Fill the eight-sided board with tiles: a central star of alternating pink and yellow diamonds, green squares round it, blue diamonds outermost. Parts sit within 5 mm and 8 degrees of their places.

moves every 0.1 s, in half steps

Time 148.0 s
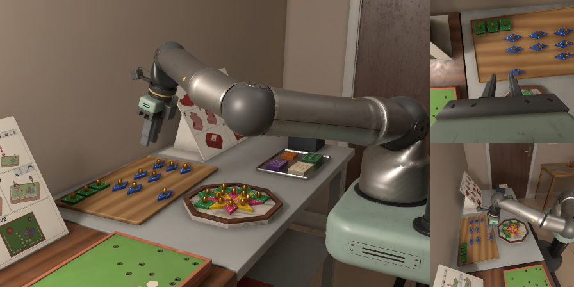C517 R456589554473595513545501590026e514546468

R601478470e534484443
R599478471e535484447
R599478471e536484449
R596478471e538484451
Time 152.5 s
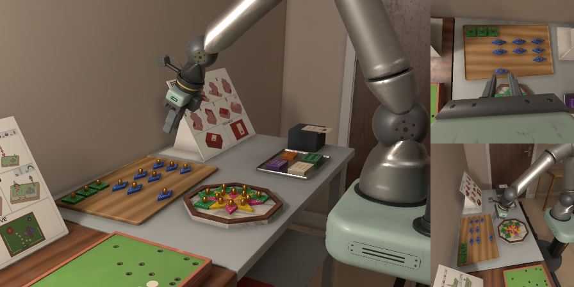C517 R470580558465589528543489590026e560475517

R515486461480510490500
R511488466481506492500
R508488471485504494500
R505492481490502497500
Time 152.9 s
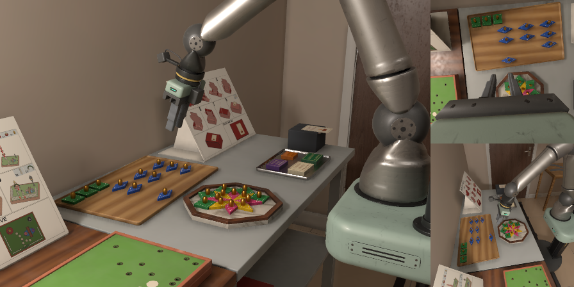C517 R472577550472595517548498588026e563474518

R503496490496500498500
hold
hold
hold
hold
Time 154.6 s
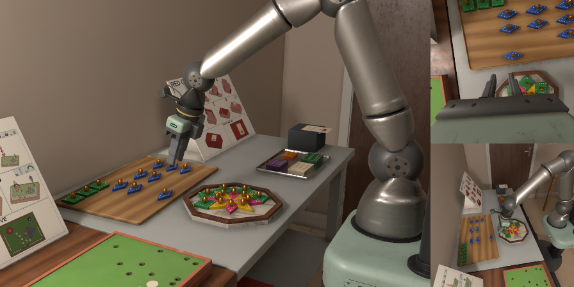C517 R473600549473595515548500588026e563496519

R500512500e506522498
hold
hold
hold
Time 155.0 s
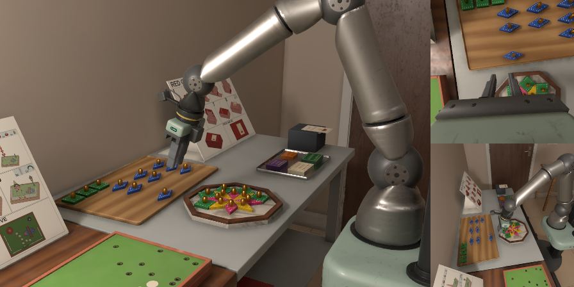C517 R473601549473595515548500588026e564499519

hold
R490502503
R478504507
R457508513
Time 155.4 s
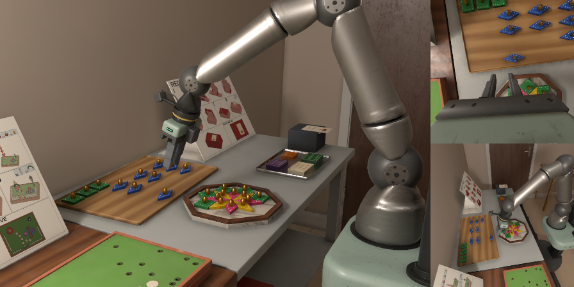C517 R469602550473595515548500588026e561500519

R436510519
R416514525
R404516529
R399518533
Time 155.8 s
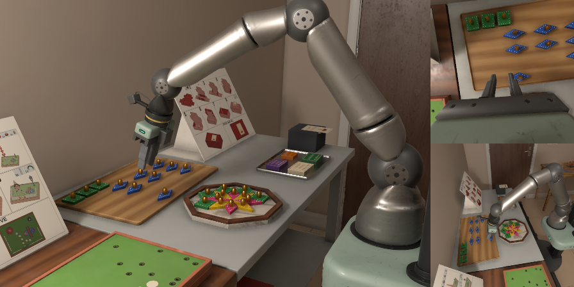C517 R453604555473595515548500588026e547508524

R399520533
R399520530
R399524530
R399526533
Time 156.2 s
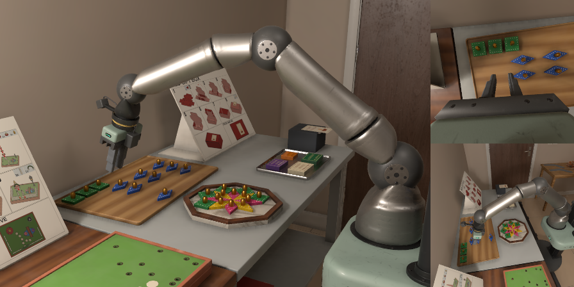C517 R428610562474595515548499588026e529525529

R402530530
R414532526
R430530521
R454522516
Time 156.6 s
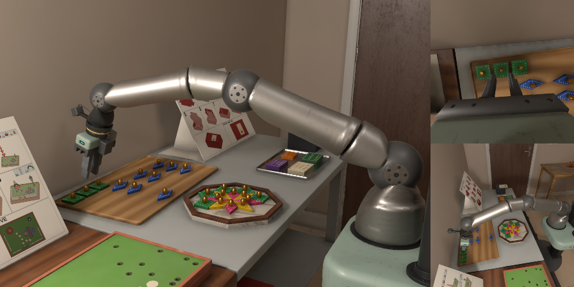C517 R411617568474595515548499588026e515550534

R473516508
hold
R496502501
hold
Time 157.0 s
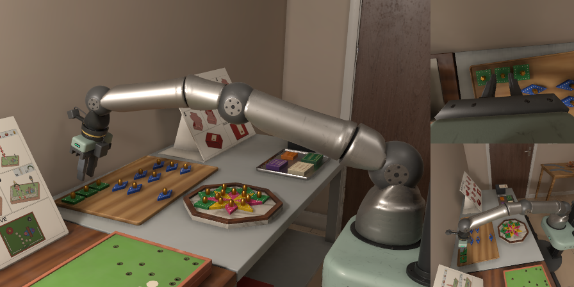C517 R409618568473595515548500588026e512558534

hold
hold
R500506500
R498512501
R498514501
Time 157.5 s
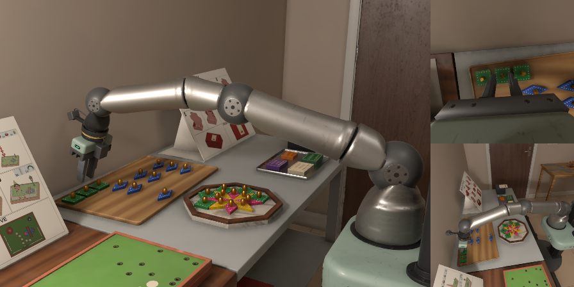C517 R409619568473595515548500588026e512558534

R500516503
R501526502
R500534500
R499530498
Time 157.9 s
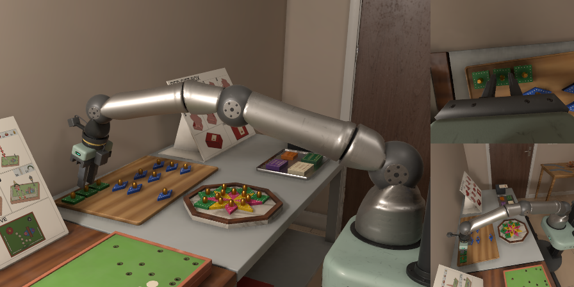C517 R409624569473595515548500588026e511560535

R500520500
R500510500
hold
hold
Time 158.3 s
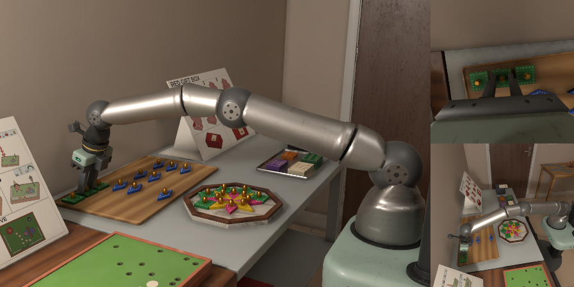C517 R409627569473595515548500588026e511560535

R500498500500500500474
hold
hold
hold
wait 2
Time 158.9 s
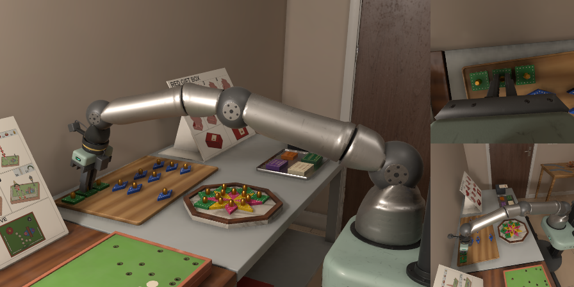C517 R409627569473595515548500588012e511560535

R500488500
R502472499500498500500
R512462496498494501500
R527462492498490501500
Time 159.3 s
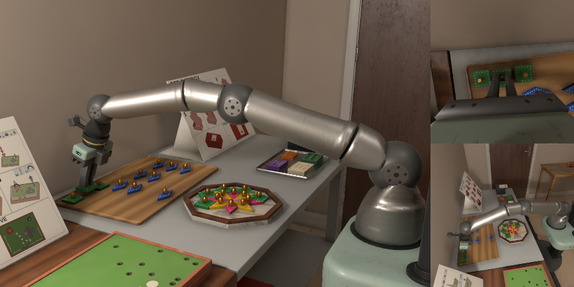C517 R409623568472595515546500589012e513556535

R549464485498484501500
R570470473498480501500
R588480467498478501500
R600494466497478500500
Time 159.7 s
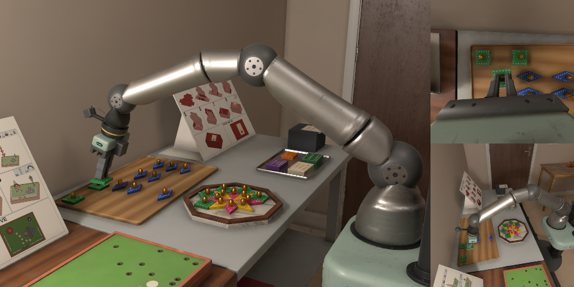C517 R421616564469595510535501594012e525532535

R605502462497478500500
R605502462498478501500
R605502462497478500500
R606504463497478500500
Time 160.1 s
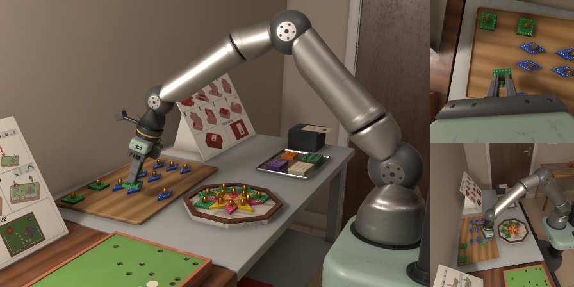C517 R447616555466594503517503599012e542515535

R604502465497478500500
R603502463497478500500
R603502463497478500500
R605502462498478501500
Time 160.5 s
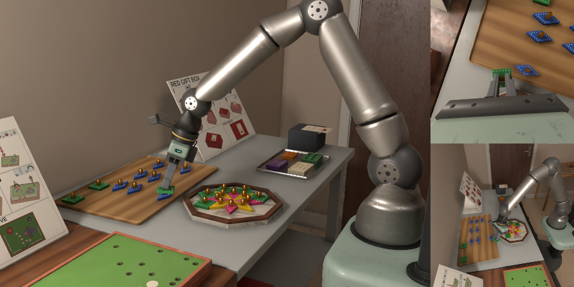C517 R469616547465594496500504600012e559504535

R603500463498478501500
R601500464497476500500
R595500466496476501500
R585502469496478501500
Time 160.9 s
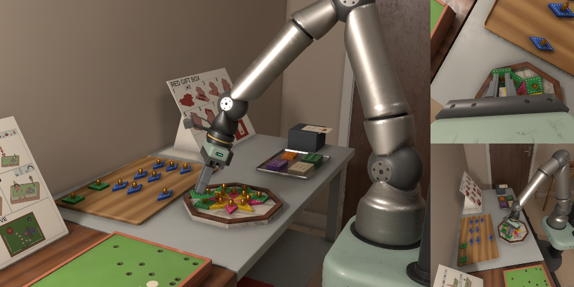C517 R489616540465593490485505599012e575498532

R561510478497482500500
R537516486498486501500
R518514494498492501500
hold
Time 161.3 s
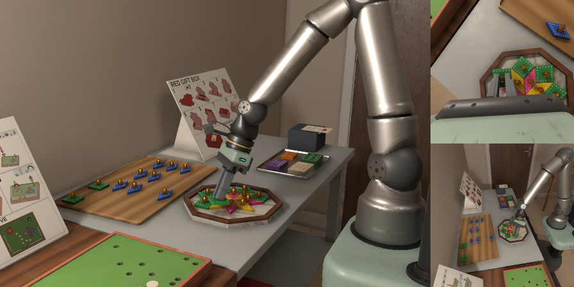C517 R501618536466593484472506596012e580497532

hold
hold
hold
hold
hold
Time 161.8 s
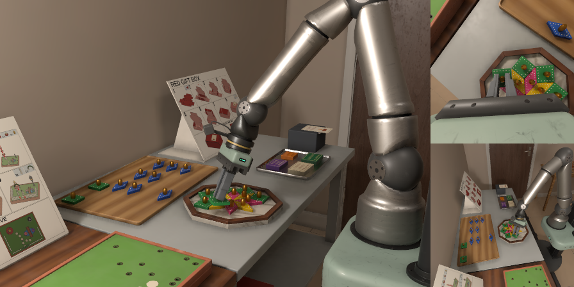C517 R501619536466593484472506596012e580497532

R499512498500498500500
R499522498
R498522501
R500518500
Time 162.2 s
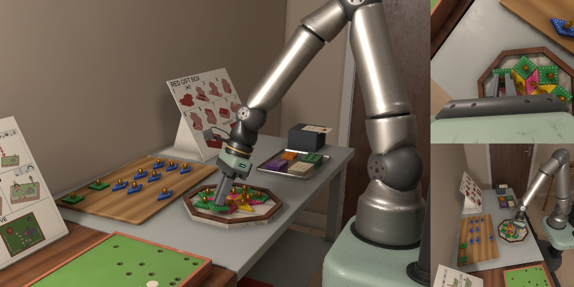C517 R501622536466593484471506596012e578498536

R501514502
R502510503502500499500
R502510503508500494500
R500512500515500491500
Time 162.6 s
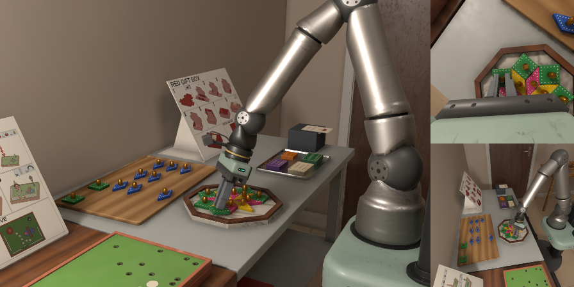C517 R501625536469594487471503596012e575499536

R499506498512500493500
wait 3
R500500500500500500514
hold
hold
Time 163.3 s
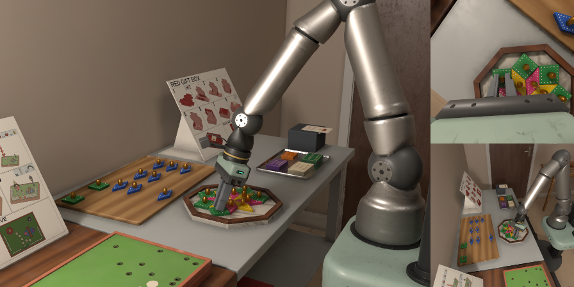C517 R501626536471595491471500596012e573498532

hold
hold
hold
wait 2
R500492500
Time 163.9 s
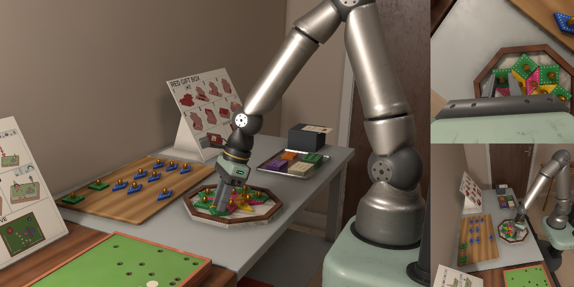C517 R501626536471595491471500596026e573498532

R500482500
R500478500
R498480501500502500500
R489478506500506500500
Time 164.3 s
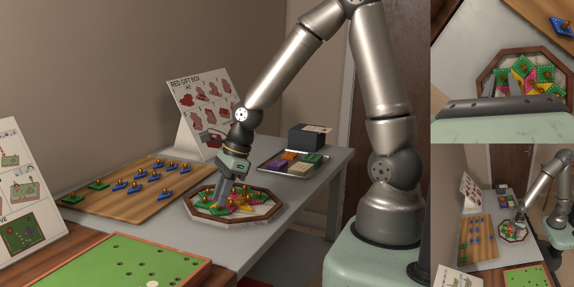C517 R501622536471595491472500596026e576497529

R474476512500510500500
R451484525500516500500
R431496536500520500500
R415502543499522498500
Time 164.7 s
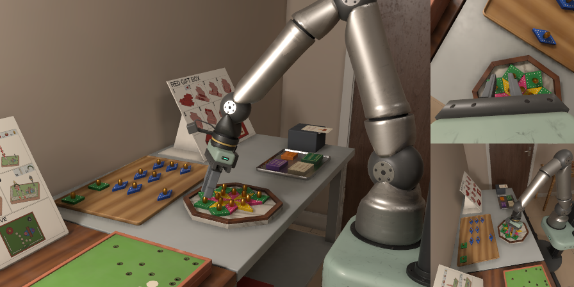C517 R491618541470595494483500599026e571498530

R407500547502522499500
R404500549502522499500
R404500549500522500500
R404500552500522500500
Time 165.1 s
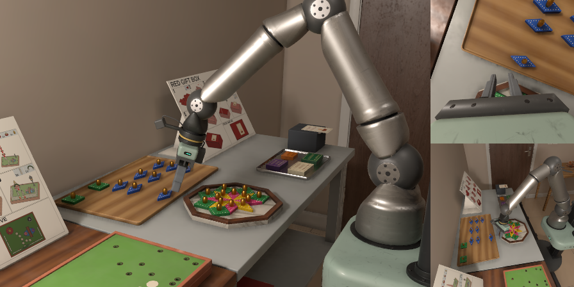C517 R470618552471596499500501600026e556506535

R402500550500522500500
R404500549500522500500
R404500549500520500500
R404500549503520500500
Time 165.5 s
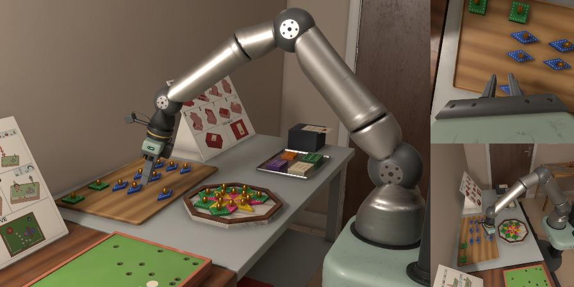C517 R449618563472596503516501599026e541517538

R402500550503522500500
R404498549500522500500
R405500551500522500500
R413500545501520502500
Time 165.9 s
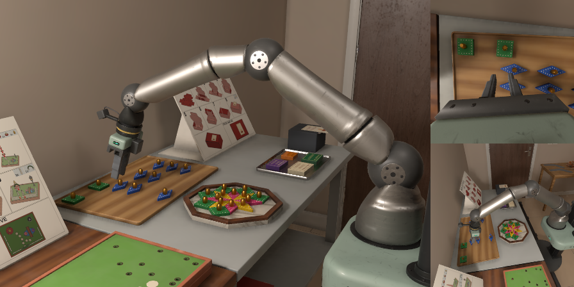C517 R428618574474596508532500595026e525535540

R424500539501520502500
R444506529501518502500
R462518519500514500500
R480512510
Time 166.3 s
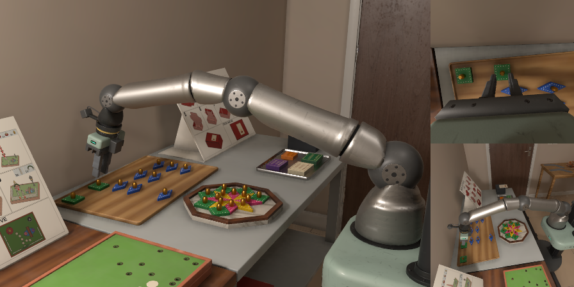C517 R416620580476596512544500590026e514557541

R492506503501502502500
R498498501
hold
hold
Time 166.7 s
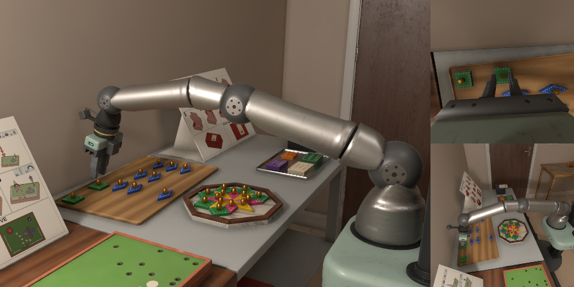C517 R415621581476596513545500589026e514559541

hold
hold
R500518500
R500532500
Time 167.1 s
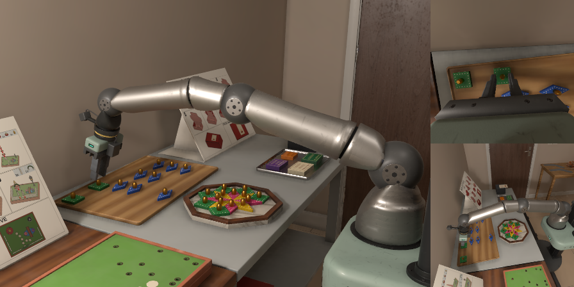C517 R415622581475596513545500589026e514559542

R500532500
R500520500500502500500
hold
hold
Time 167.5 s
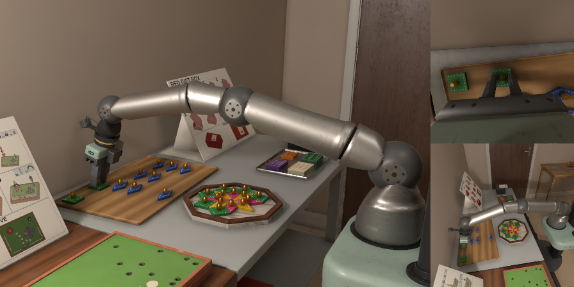C517 R415627581476596513546500589026e513561542

R500498500500500500474
hold
hold
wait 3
R500488500
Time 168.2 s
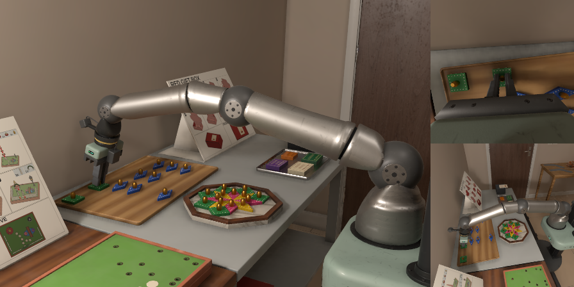C517 R415627581476596513546500589012e513561542

R502474499
R511462494
R523462490
R544462481497500500500
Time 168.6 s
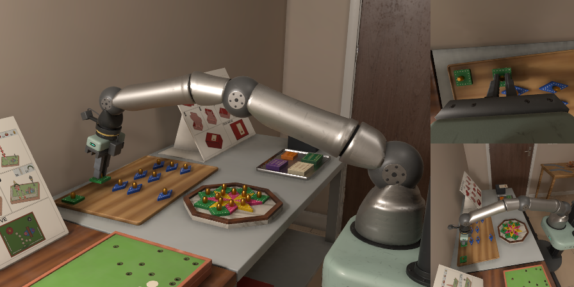C517 R417620580476596513546500589012e516553541

R564470471
R582482462
R589496459498500497500
R594500458
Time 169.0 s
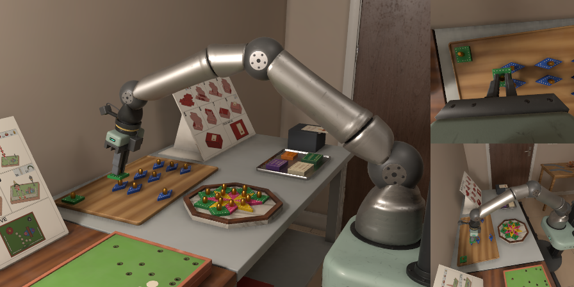C517 R434616572476596511546501589012e528529536

R592502459496502498500
R591502457
R592502459
R592500456498500497500
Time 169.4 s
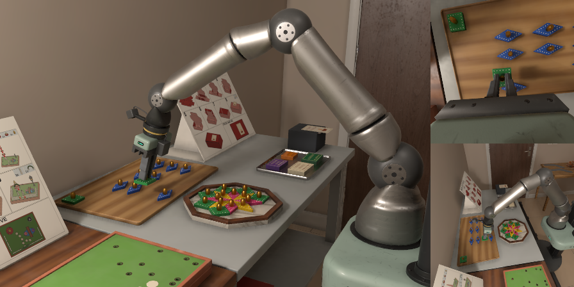C517 R451616564476597510547502588012e542514531

R591500457
R589502459496502498500
R592500459
R592500459
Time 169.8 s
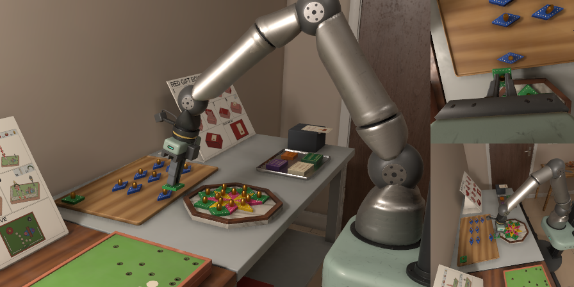C517 R471616555477597509547504588012e555504525

R591500457498500497500
R589500459
R589500459497500500500
R591500457497500500500
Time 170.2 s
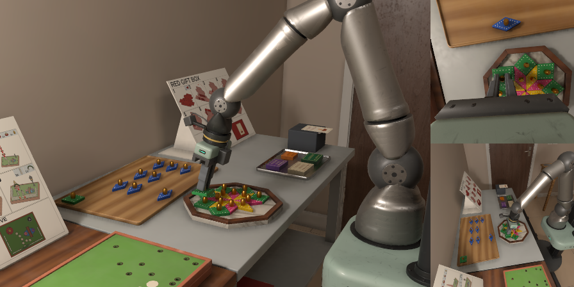C517 R491616546477597507547504588012e570497520

R588500460
R582500462498502497500
R573502466
R553510477
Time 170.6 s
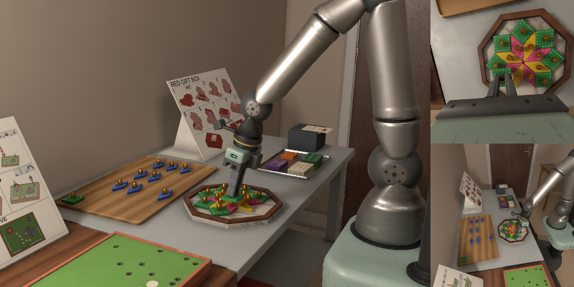C517 R512616536478597506548505587012e584493514

R530516487497500500500
R512512493
R503504498
hold
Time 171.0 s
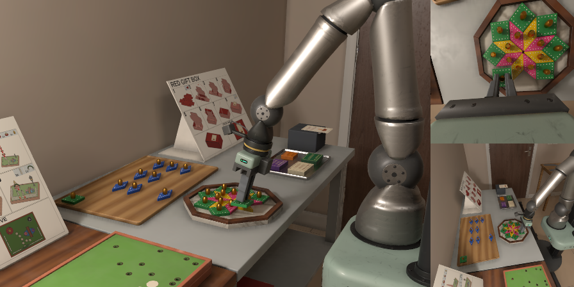C517 R516618534478597505548506587012e585493513

hold
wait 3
R501512502
R501524502500498500500
R500524500
